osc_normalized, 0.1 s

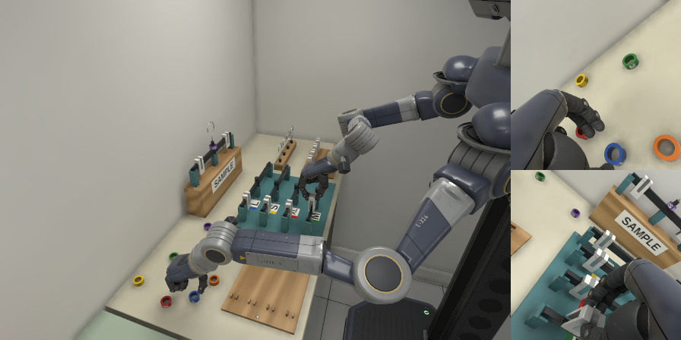R 430 70 138, 1 -1 -100, 100 0 1, 13, tips 15 32 124, 24 60 125, 7 60 125, -10 43 56, -22 42 51. L 660 429 50, 0 -1 -100, -100 0 0, 38, tips 15 -21 124, 24 -73 125, 7 -74 125, -10 -40 66, -21 -39 60. Base. Camera 309 826 698, 32 -79 -52, -93 -36 -3

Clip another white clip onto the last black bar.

[-0.001, 0.002, -0.080, 0.000, 0.000, 0.000, 1.00, 0.000, 0.000, 0.000, 0.000, 0.000, 0.000, 0.000, 0.000, 0.000, 0.000, 0.000, 0.000, 0.000, 0.000, 0.000, 0.000, 0.000, 0.000, 0.000, 0.000, 0.000, 0.21, 0.000, 0.000, 0.000, 0.000, 0.000, 0.000, 0.000, 0.000, 0.000, 0.000, 0.000, 0.000, 0.000, 0.000, 0.000, 0.000, 0.000, 0.000]
